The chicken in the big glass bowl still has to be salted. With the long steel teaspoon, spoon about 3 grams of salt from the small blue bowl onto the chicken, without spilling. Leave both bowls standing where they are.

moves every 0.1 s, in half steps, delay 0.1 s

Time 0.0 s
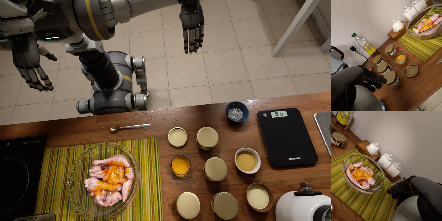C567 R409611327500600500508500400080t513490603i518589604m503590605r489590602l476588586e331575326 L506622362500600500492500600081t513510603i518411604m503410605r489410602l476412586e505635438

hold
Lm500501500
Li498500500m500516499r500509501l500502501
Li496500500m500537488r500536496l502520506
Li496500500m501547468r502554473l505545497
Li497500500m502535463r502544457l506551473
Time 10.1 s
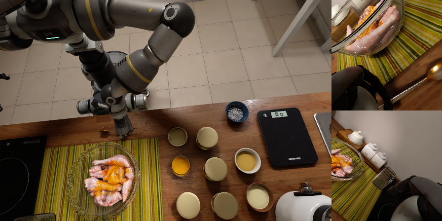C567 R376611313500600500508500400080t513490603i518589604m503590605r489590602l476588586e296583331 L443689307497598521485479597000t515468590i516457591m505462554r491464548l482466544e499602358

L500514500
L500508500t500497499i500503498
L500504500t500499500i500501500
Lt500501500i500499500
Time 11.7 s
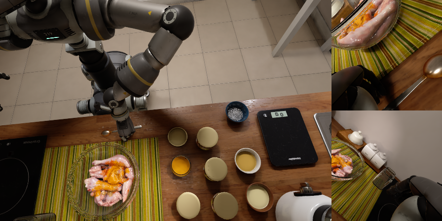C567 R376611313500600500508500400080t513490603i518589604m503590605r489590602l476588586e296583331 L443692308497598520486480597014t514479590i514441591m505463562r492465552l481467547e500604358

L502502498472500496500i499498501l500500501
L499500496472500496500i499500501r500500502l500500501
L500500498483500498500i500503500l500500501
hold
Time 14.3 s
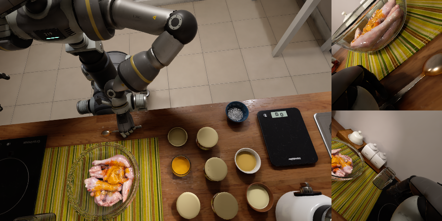C567 R376611313500600500508500400080t513490603i518589604m503590605r489590602l476588586e296583331 L443693309500600500482500598004t515473590i515450591m505463562r492467556l482467550e502609360

Lt500498500i501504501
Lt499497500i500504501
Lt500496500i500504500
Lt500500499i500501500
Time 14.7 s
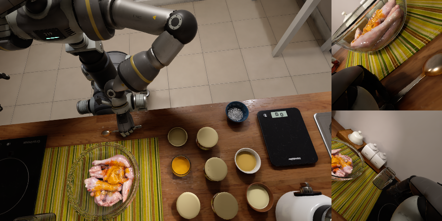C567 R376611313500600500508500400080t513490603i518589604m503590605r489590602l476588586e296583331 L443693308500600500482500598001t515472591i516453592m505463562r492467556l482467550e502609360

Lt501497498i501503498m500500499r500500499l500500499
L500502500t501496497i501504497m500500497r500500497l500500498
L500496500t500495498i500504498
L500492500m500500497l501500498
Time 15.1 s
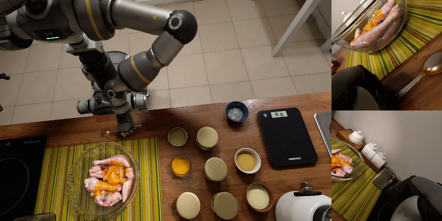C567 R376611313500600500508500400080t513490603i518589604m503590605r489590602l476588586e296583331 L443693309500600500482500598001t515472590i516453591m505463560r492467553l482467548e502609360

Lm500500497r500500498l501500498
L500498500
hold
Lm500500498r500500498l500500498
L500498500
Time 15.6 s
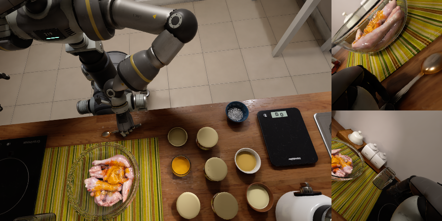C567 R376611313500600500508500400080t513490603i518589604m503590605r489590602l476588586e296583331 L443692309500600500482500598001t515472590i515453592m505463556r492467551l483467546e502608360

L500494500
L502488500
L514484497500504500500
L529484493500508498500i501505498m500500499r500499499l500499499
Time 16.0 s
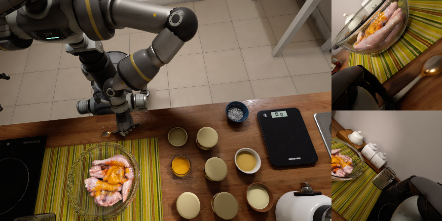C567 R376611313500600500508500400080t513490603i518589604m503590605r489590602l476588586e296583331 L444689308500600500483500599001t515471590i515453592m505463555r492467550l482467545e503607363

L551488490500514498500
L567494487502518498500
L572498483501520496500
L574498483499520496500i501505497r499499499l500499500e525522566
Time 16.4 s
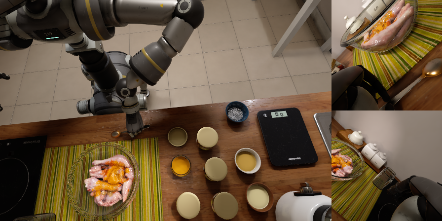C567 R376611313500600500508500400080t513490603i518589604m503590605r489590602l476588586e296583331 L457688305503600500496500600001t515471590i516453592m505463554r492466549l482466544e509609376

L574498483499520496500e523526564
L571498486501520496500
L559500489501518496500
L543506490500512498500
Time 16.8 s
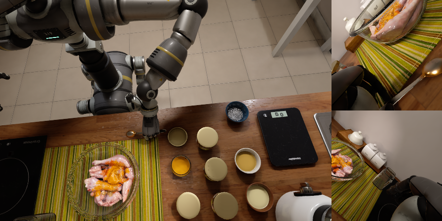C567 R376611313500600500508500400080t513490603i518589604m503590605r489590602l476588586e296583331 L472687303505600500510500599001t515471590i516453592m505463554r491465548l482465544e512613387

L523510493500506498500
L508512498
L500510502
L498508500t500497499i501504498r500499500
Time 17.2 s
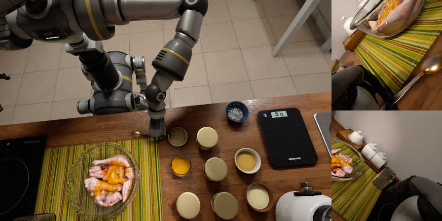C567 R376611313500600500508500400080t513490603i518589604m503590605r489590602l476588586e296583331 L475690302506600499513500599001t515471590i516453592m505463554r491465548l482465544e513614387

Lt500499499i500501499r500499500
L500502500t500501500i500499500r500501500
Lr500501500
Lt500501500i500498500
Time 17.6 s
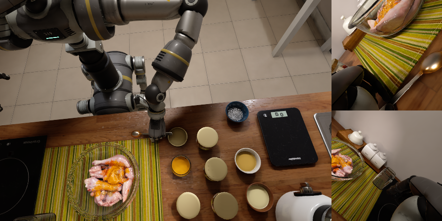C567 R376611313500600500508500400080t513490603i518589604m503590605r489590602l476588586e296583331 L475690302506600499513500599002t515472590i516453592m505463554r491466549l482465544e512614387

Lt500502500
Lt500504500i499495500m500500502r500500501l500500501
Lt500505500i499494500m500501505r500500503l500502502
Lt500502500m500500505r500501503l501502503
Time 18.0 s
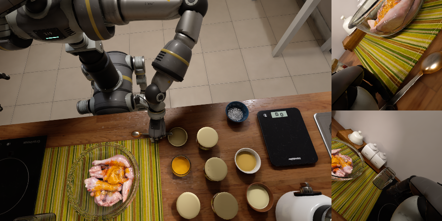C567 R376611313500600500508500400080t513490603i518589604m503590605r489590602l476588586e296583331 L475690302506600499513500599007t515476590i515448592m505463556r491466550l482466545e512614387

Lm500500505r500500502l500501502
Lr500500502l500500502
Lm500500502
Lr500500502l501501502
Lm500500501r500500502l501500501
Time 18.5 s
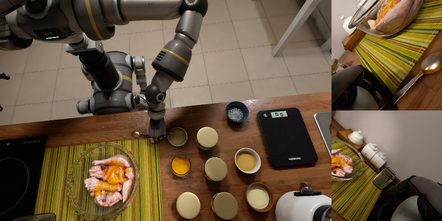C567 R376611313500600500508500400080t513490603i518589604m503590605r489590602l476588586e296583331 L475690302506600499513500599009t515476590i515446592m505464562r491466554l482468549e512614387

Ll501500501
Lr500500502l500500501
L500500500492500500500l500500501
L500502500482498500500
L500504502473498500500
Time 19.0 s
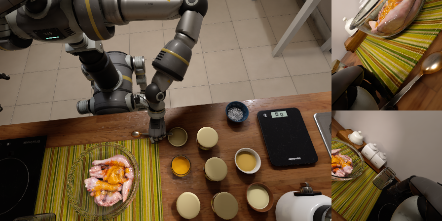C567 R376611313500600500508500400080t513490603i518589604m503590605r489590602l476588586e296583331 L475690302506600493512506599009t515476590i515446592m505464562r491466556l482468550e513617390

L502504502469498501500t500498500i500502499
L500504502469496501500
L500504502469496499500t500497499i501504498m500500498r500500498l500499498
L500502502471498500500t499500500i500500501m500500501r501500500l500500501
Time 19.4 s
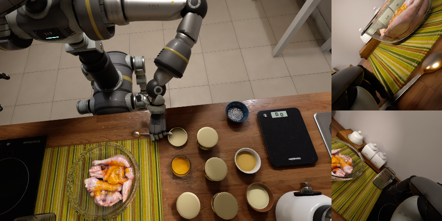C567 R376611313500600500508500400080t513490603i518589604m503590605r489590602l476588586e296583331 L475691301507595471510529595006t515474590i515448591m505464562r491466555l482467549e514624397

L502502502478498501500t500499499i500502499m500500499r500500499l501500500
L500502502487500499500t500498499i500502499m500500498r500500498l501500499
L500504500496500499500t500500501i500499500m500500501r500500501l500500501
Lr500500501l500500501
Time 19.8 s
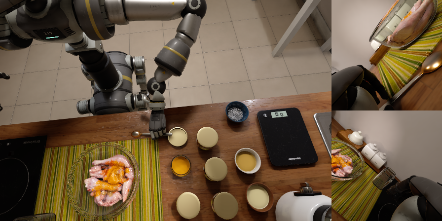C567 R376611313500600500508500400080t513490603i518589604m503590605r489590602l476588586e296583331 L475691301507592461510539592004t514473589i515449590m505464560r492466554l482467549e514626400

Li500498501m500500502
hold
Lt501497500i500503500
Lt501495500i500505500
hold
Lt500496500i500505500
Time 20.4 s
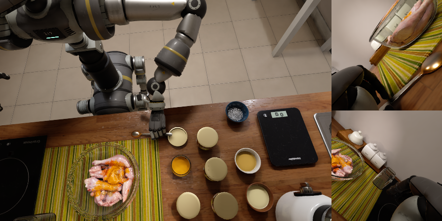C567 R376611313500600500508500400080t513490603i518589604m503590605r489590602l476588586e296583331 L475691301507592461509539592001t514470590i515450592m505464562r492466555l482467550e514626399

Lt500501500i500501500
Lt501499499i501503498m500500498r500500499l500500499
L504502499t501499498m500500497r500500497l500500498
L502498500t501497499i501504498
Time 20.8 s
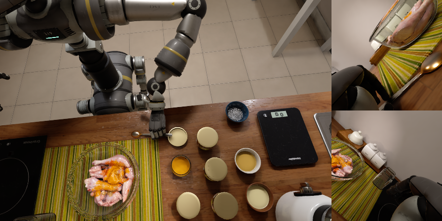C567 R376611313500600500508500400080t513490603i518589604m503590605r489590602l476588586e296583331 L475691301507592460509539592000t514470590i515451592m505464561r492466555l482467550e514626400

L502492500m500500497l501500498
L500488500m500500497r500500498l501500498
L500490500
hold
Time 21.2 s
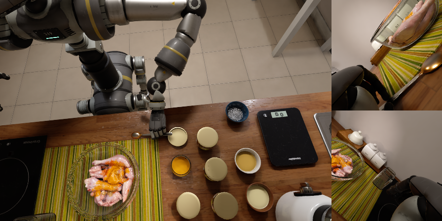C567 R376611313500600500508500400080t513490603i518589604m503590605r489590602l476588586e296583331 L475689301507592461509539592000t515469590i516452592m505464557r492466552l483467547e514627401

Lm500499499r500499498l500499499
hold
hold
Lt500494497i501508496
Lt501488493i502513491l500500499
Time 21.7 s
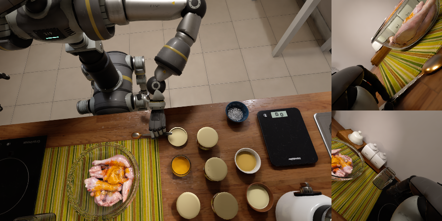C567 R376611313500600500508500400080t513490603i518589604m503590605r489590602l476588586e296583331 L475689301507592461509539592000t515469590i516452592m505463556r492465550l482466546e514627401

Lt502484490i504517488m500500498r499499499
Lt502485492i504517487r499499498l500499498
Li503515489m500500498
Lt502488494m500500498r500499498
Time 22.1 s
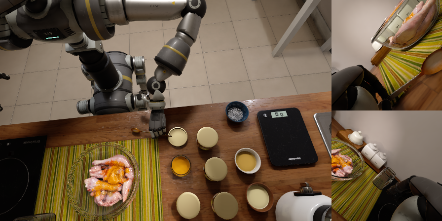C567 R376611313500600500508500400080t513490603i518589604m503590605r489590602l476588586e296583331 L475689301507592461509539592000t514465587i516455591m506463554r491464548l482465544e514627401

hold
Ll500500499
L500500500502500500500t502489495i503514489
L497500503508498500500t502492497i503512491m500499500
L491498504516496500500t501494498i502510492
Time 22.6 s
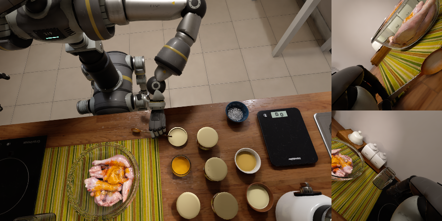C567 R376611313500600500508500400080t513490603i518589604m503590605r489590602l476588586e296583331 L475689301507592462509537592000t514465588i516455591m506463553r491464547l482465543e514627401

L483498506527496500500t501495498i502509493
L479498507533494501500t502496499i502508494
L479498509537494502500t501496499i501507495
L479500509537494502500t501496499
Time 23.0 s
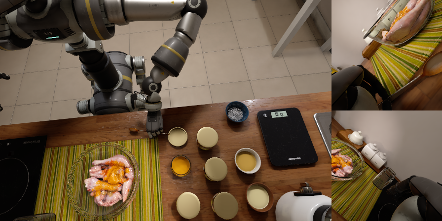C567 R376611313500600500508500400080t513490603i518589604m503590605r489590602l476588586e296583331 L472689303507598482505518598000t514466589i516455591m506462553r491464547l482465543e514620392

L479500509537492500500t501496499i501506496
L479502509537492502500
L479504509536492504500
L480506511534492505500e477464446
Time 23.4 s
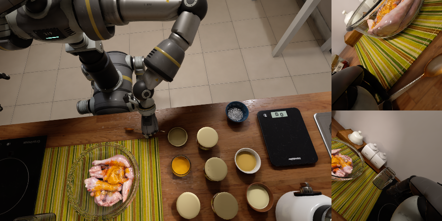C567 R376611313500600500508500400080t513490603i518589604m503590605r489590602l476588586e296583331 L467689306506599510500490599000t515466589i516456591m506462553r491464547l482465543e510609379

L481506508533492503500e478472450
L483506508531494503500i501506497e477476454
L487504505521496503500
L493504504513498501500
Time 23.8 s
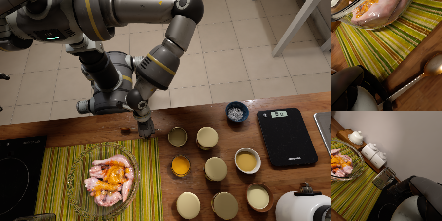C567 R376611313500600500508500400080t513490603i518589604m503590605r489590602l476588586e296583331 L463690309502594533495467594000t515466590i516456591m506462553r491464547l482465543e506603370

L496504501508500500500t501495498
L500502498
hold
hold
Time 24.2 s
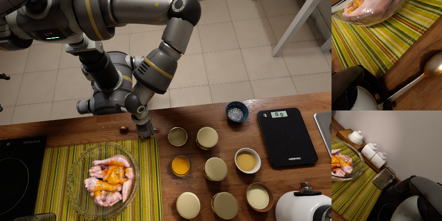C567 R376611313500600500508500400080t513490603i518589604m503590605r489590602l476588586e296583331 L463691309502592538495462592000t515466590i516456591m506462553r491464547l482465543e505603368

Lt501496499i501505498
Lt500499499i500502499
Lt500501500i500499500
hold
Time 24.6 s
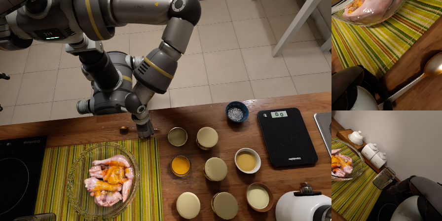C567 R376611313500600500508500400080t513490603i518589604m503590605r489590602l476588586e296583331 L463691309502593538495462592000t515467590i516456591m506462553r491464547l482465543e505603368

Lt500501500
Lt500501500i500499500
Lt500503500i499497499
Lt500508501i499491499m500501503r500501502l500500501
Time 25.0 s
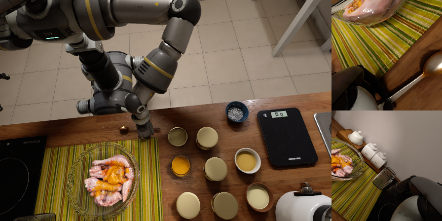C567 R376611313500600500508500400080t513490603i518589604m503590605r489590602l476588586e296583331 L463691309502593538495462592000t514468590i516454592m506462553r491464547l482465543e505603368

Lt500510500i499489500m500501506r500502503l500501503
Lm500502506r500502505l501502504
Lt500504500m500501506l501501504
Li499497501l500500503
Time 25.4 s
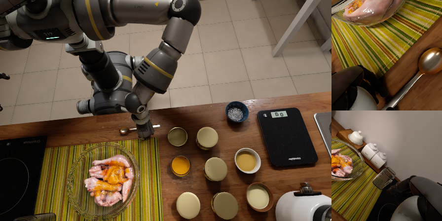C567 R376611313500600500508500400080t513490603i518589604m503590605r489590602l476588586e296583331 L463691309502593538495462593011t514478590i515444591m506464559r492466551l482467546e505603368

L500502500498500500500r500500502l500500502
L500502500490500502500
L500500502482500502500r500500502l500500501
L502500502478500501500m500500501r500500502l500500501
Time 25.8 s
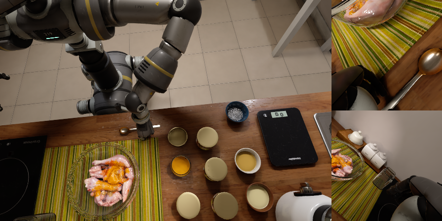C567 R376611313500600500508500400080t513490603i518589604m503590605r489590602l476588586e296583331 L463691309501594533495467594013t514478590i514442592m506464562r492466553l482467549e506604371

L502500502473500500500
L500500502471500500500i500501500
L498498502472500502500l501500501
L498500500474500502500
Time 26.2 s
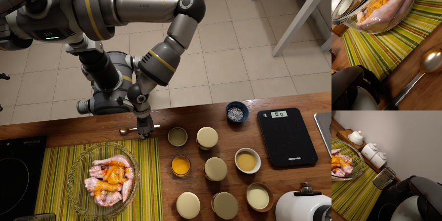C567 R376611313500600500508500400080t513490603i518589604m503590605r489590602l476588586e296583331 L463691309501599513495487599013t514479590i514442592m506464562r492466555l482467550e511611380

L500500500478500501500
L500500500488500501500
L500500500496500501500
L500500500
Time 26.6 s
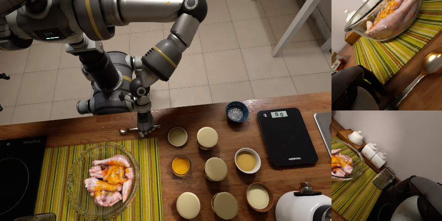C567 R376611313500600500508500400080t513490603i518589604m503590605r489590602l476588586e296583331 L463691308500600500495500600013t514479591i514443592m506464562r492466555l482467550e512615384

hold
hold
L500502502498492500500
L501504506496486499500
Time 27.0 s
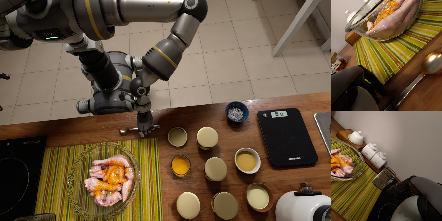C567 R376611313500600500508500400080t513490603i518589604m503590605r489590602l476588586e296583331 L463691308500600499493501600013t514479591i514443592m506464562r492466555l482467550e512615384

L501506506498488498500
L500508502500494500500
L500510500500498500500
L500510500
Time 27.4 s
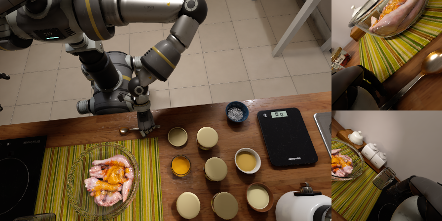C567 R376611313500600500508500400080t513490603i518589604m503590605r489590602l476588586e296583331 L463693309500600498488502599013t514479591i514443592m506464562r492466555l482467550e512615383

hold
hold
hold
L503500503
Lt500498500i500501500
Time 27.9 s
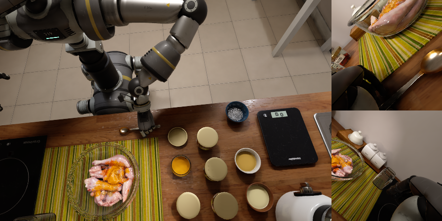C567 R376611313500600500508500400080t513490603i518589604m503590605r489590602l476588586e296583331 L463693309500600498487502599013t514479590i514443591m506464562r492466555l482467550e512616384

L500500502t500495500i500505500
hold
Li500505500
Lt500498500i500505500
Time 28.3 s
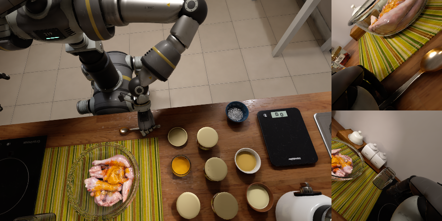C567 R376611313500600500508500400080t513490603i518589604m503590605r489590602l476588586e296583331 L463693310500600498487502599006t514474590i515448591m506464562r492466555l482467550e512616384

Li500505500
Lt500498500i500505500
Lt500498500i501505500
Lt500501500i500501500
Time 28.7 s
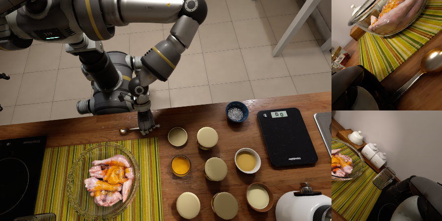C567 R376611313500600500508500400080t513490603i518589604m503590605r489590602l476588586e296583331 L463693310500600498487502599002t514473591i515453592m506464562r492466555l482467550e512616384

L500500502t500499499i500502499m500500499l500500499
Lt501496498i501503498m500500497r500500497l500500498
L500496500
L500492500t501495498i501504498m500500497l500500498
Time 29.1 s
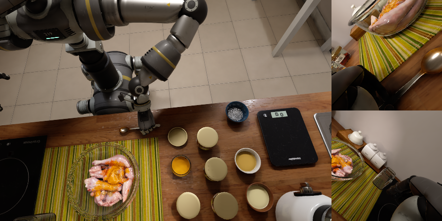C567 R376611313500600500508500400080t513490603i518589604m503590605r489590602l476588586e296583331 L463692310500600498487502599000t515472590i516454591m506464560r492466553l482467549e512616384

L500488500m500500497r500500498l500500498
L500484500r500500498
L500476500m500500497r500500498l501500498
L500472500i500503499r500500498
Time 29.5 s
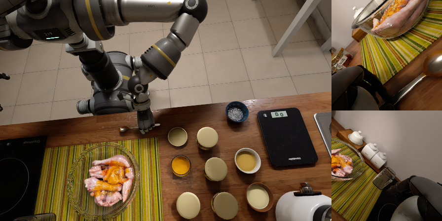C567 R376611313500600500508500400080t513490603i518589604m503590605r489590602l476588586e296583331 L463689310500600498487502599000t515472590i516454591m506464557r492466551l482467546e513616386

L500472500m500500498l500499498
L500478500
L500488500
Lm500499499r500499499l500499499
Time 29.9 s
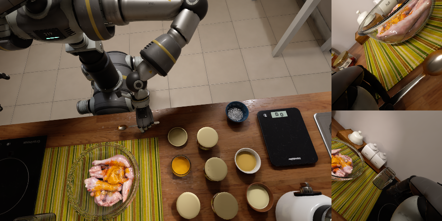C567 R376611313500600500508500400080t513490603i518589604m503590605r489590602l476588586e296583331 L463684310500600498488502599000t515472590i516455591m506464555r492466550l482466545e513615388

hold
L500500500
L500498500
L504490501500498500500
L511480502
L517464504502498500500
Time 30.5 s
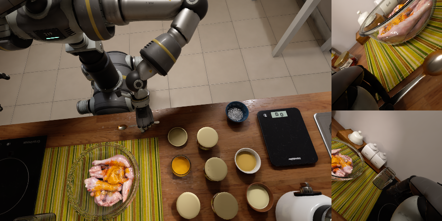C567 R376611313500600500508500400080t513490603i518589604m503590605r489590602l476588586e296583331 L464682310500600498487502599000t515472590i516455591m506463554r492465549l482465544e513616390

L526448506504496499500
L535432508504496499500
L543422511506494499500
L554426512507492496500
